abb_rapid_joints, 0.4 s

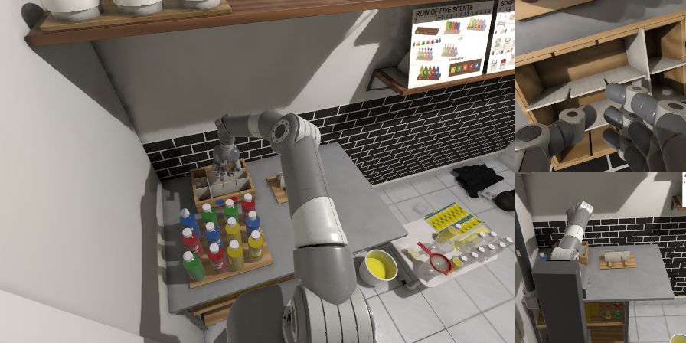R joints 12 74 39 62 -56 62 -67, 765 119 162, 3 12 -99, 24 96 12, 7, tips 0 -16 175, 30 14 178, 0 14 178, -30 14 178. Torso joints 962. Base. Camera 16 139 1028, 63 -15 -76, -23 -97 0
MoveAbsJ [12.1,74.1,38.6,62.2,-55.6,61.6,-67.3], vmax, fine, tool0;
g_MoveTo 7.4;
Set_thumb [0.0,-16.2,175.1];
Set_index [30.3,14.1,177.8];
Set_middle [0.0,14.4,177.6];
Set_ring [-30.3,14.3,178.0];
Set_torso [962.3];
Set_base [0.0,0.0,0.0];

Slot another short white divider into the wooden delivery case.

MoveAbsJ [18.7,70.4,35.6,66.9,-51.9,57.7,-55.4], vmax, fine, tool0;
g_MoveTo 8.9;
Set_thumb [0.0,-17.3,176.0];
Set_index [30.3,15.1,177.8];
Set_middle [0.0,15.2,177.6];
Set_ring [-30.3,14.7,178.0];
Set_base [0.2,0.0,0.0];
